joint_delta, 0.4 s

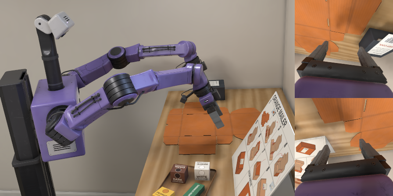R joints 131 28 47 78 -50 -77 79, 661 -232 119, 40 -13 -91, 31 95 0, 94. L joints 112 14 63 43 -41 -79 29, 740 147 120, 40 -13 -91, 32 95 0, 94. Torso joints 595. Base. Camera 204 -1480 742, 14 92 -36, 98 -18 -10

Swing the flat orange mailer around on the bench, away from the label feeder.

R504500505495507489499500 L505496502491507489500500 T472 B500500500
